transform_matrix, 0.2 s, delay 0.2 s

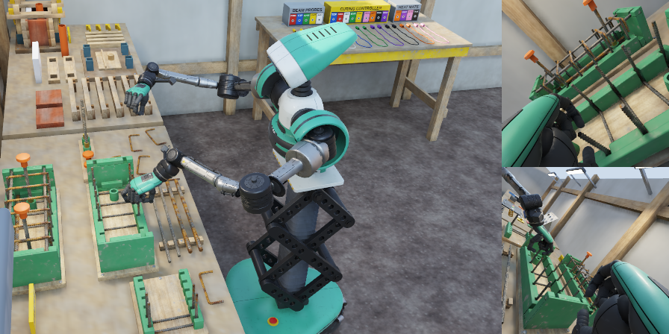R 578 -301 239, 25 51 -82, 37 73 57, 9, tips 18 30 106, 18 64 108, 6 43 74, -10 40 66, -21 39 60. L 615 97 120, 18 1 -98, -98 -8 -18, 17, tips 17 -24 106, 17 -69 108, 7 -44 73, -10 -41 64, -21 -38 58. Base. Camera 696 1618 1284, -25 -80 -55, -97 25 7
right matrix: -0.895 0.367 0.255 0.578 0.447 0.733 0.512 -0.301 0.001 0.572 -0.820 0.239; gripper: 0.009; thumb: 0.018 0.030 0.106; index: 0.018 0.064 0.108; middle: 0.006 0.043 0.074; ring: -0.010 0.040 0.066; little: -0.021 0.039 0.060
left matrix: 0.081 -0.981 0.176 0.615 -0.997 -0.081 0.008 0.097 0.007 -0.176 -0.984 0.120; gripper: 0.017; thumb: 0.017 -0.024 0.106; index: 0.017 -0.069 0.108; middle: 0.007 -0.044 0.073; ring: -0.010 -0.041 0.064; little: -0.021 -0.038 0.058
base: 0.000 0.000 0.000

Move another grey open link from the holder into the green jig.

right index: 0.018 0.064 0.107
left matrix: 0.081 -0.981 0.175 0.615 -0.997 -0.081 0.008 0.097 0.007 -0.176 -0.984 0.128; gripper: 0.016; thumb: 0.016 -0.025 0.106; index: 0.017 -0.068 0.108; middle: 0.006 -0.043 0.074; ring: -0.010 -0.041 0.065; little: -0.021 -0.038 0.059
